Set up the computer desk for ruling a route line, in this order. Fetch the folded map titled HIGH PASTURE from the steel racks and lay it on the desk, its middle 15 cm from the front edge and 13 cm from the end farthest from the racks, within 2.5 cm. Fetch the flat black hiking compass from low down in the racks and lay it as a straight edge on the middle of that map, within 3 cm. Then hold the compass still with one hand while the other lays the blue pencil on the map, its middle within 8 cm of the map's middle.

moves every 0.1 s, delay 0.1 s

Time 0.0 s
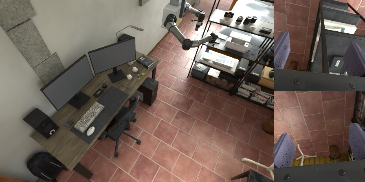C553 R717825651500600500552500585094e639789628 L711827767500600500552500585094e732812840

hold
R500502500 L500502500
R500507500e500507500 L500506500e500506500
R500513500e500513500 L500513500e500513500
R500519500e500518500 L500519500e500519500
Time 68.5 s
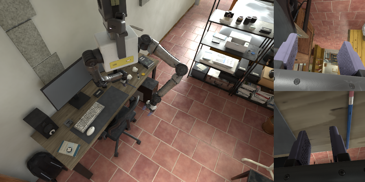C553 R462879556506600496555500583035e404801506 L518835436450579463560500420070e590742486

hold
B500501499
B496506489
B490515472
B484524457
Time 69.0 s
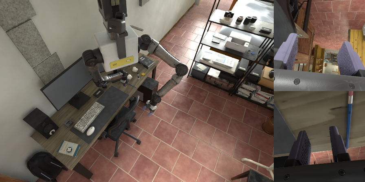C553 R464879557506600496557500582035e406801511 L517835436449578464558500418070e591742484

B481527452
B483523457
B489514473
hold
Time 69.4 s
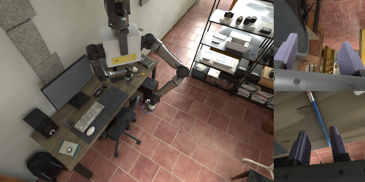C553 R477879568505600495567500574035e412801528 L514835440445579471546500411070e592742478

hold
hold
hold
hold
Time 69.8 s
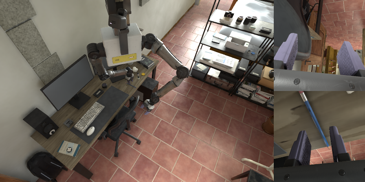C553 R476879567505600495568500574035e411801528 L513835440445579471546500411070e592742478

hold
R501503498500498500500
R503507496500495500500
R505513493500493500500
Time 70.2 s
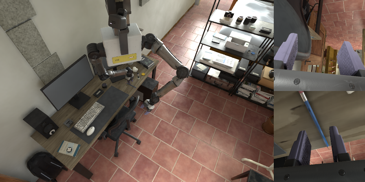C553 R477880567505600495566500575035e412801527 L513835440445579472546500411070e592742478

R506517491500491500500
R505518492500492500500
R504515495500494500500
R502513498
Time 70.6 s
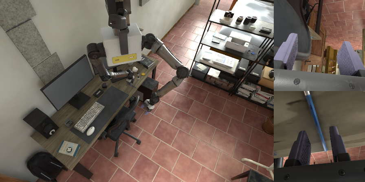C553 R479887564506600496557500582035e418802525 L513835440445579471546500411070e592742478

R501511499
R500507499
R500505500
hold
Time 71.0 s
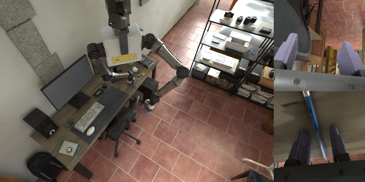C553 R480891563506600496555500583035e420801526 L513835440445579472546500411070e592742478

hold
hold
hold
R500500500500499500465
hold
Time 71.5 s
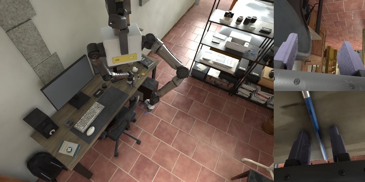C553 R480891563506600496555500583035e420801526 L513835440445579472546500411070e592742478

hold
hold
hold
hold
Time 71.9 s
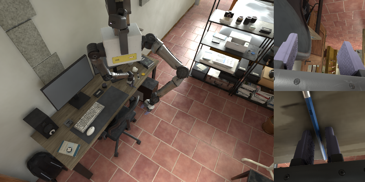C553 R480891563506600496555500584014e420801526 L513835440445579472546500411070e592742478

hold
hold
hold
hold
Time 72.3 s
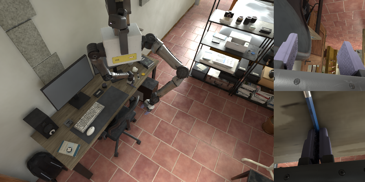C553 R480891563506600496555500584005e420801526 L513835440445579472546500411070e592742478

R500493500
R500483500
R499469500e483503491
R497459500501501500500e480503490
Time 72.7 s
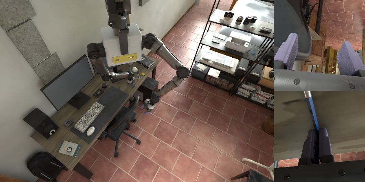C553 R480886563506600496555500584005e416802524 L513835440445579472546500411070e592742478

R492458502e477501493
R486462505500501500500
R485473506
R487484505
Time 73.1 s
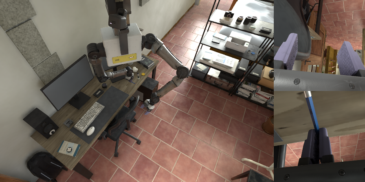C553 R475869564506600497556499583005e406802522 L513835440445579471546500411070e592742478

R493493503
hold
hold
hold
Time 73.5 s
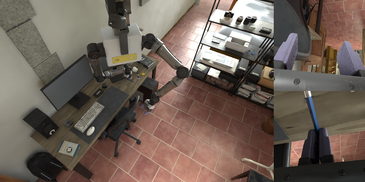C553 R473866565506600497556500583005e404802523 L513835440445579472546500411070e592742478

B501498500
B504495500
B509490500
B514485500
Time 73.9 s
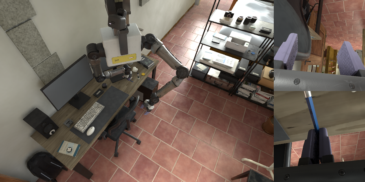C553 R472866564506600497556499583005e402802520 L512835438445579472546500411070e590742476

B519480500
B523475499
B526470499
B530466500
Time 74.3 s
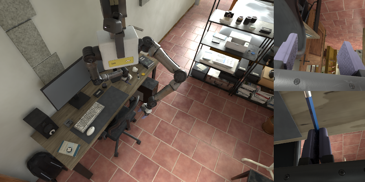C553 R464866551506600496556500583005e394802509 L504835426445579472546500411070e582742464

B535462500
B538458499
B540455499
B543453499
